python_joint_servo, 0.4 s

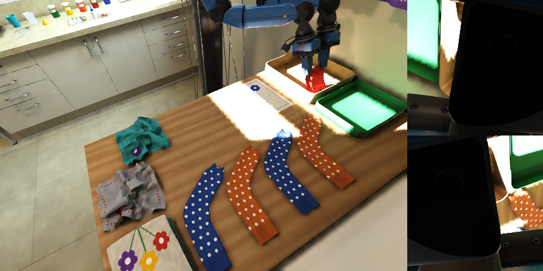R joints -45 23 74 -11 -75 -49, 514 162 107, 38 12 -92, 92 6 39, 2. L joints 9 -2 106 7 -81 -95, 508 251 107, 40 -7 -91, -92 -6 -40, 2. Torso joints 770. Base. Camera 1005 -514 601, -60 21 -77, 42 90 -8
right.servo_j([-0.789, 0.395, 1.288, -0.194, -1.315, -0.853])
right.gripper.move(0.002)
left.servo_j([0.149, -0.033, 1.849, 0.130, -1.418, -1.667])
left.gripper.move(0.002)
torso.move(0.770)
base.move(0.000, 0.000, 0.000)

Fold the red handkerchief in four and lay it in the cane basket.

right.servo_j([-0.843, 0.313, 1.395, -0.243, -1.319, -0.798])
right.gripper.move(0.000)
left.servo_j([0.164, -0.133, 1.938, 0.144, -1.370, -1.694])
left.gripper.move(0.000)
